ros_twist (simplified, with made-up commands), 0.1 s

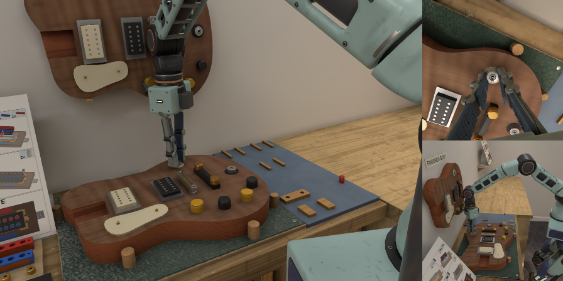R 565 281 78, -1 0 -100, 84 -54 -1, 21. Base. Camera -209 281 412, 93 -11 -36, -13 -99 -5

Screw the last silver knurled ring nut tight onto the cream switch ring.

twist: {linear: {x: 0.000, y: 0.000, z: 0.000}, angular: {x: -0.06, y: -0.02, z: -1.99}}
gripper: {position: 0.012}
cmd_vel: {linear: {x: 0.000, y: 0.000}, angular: {z: 0.00}}
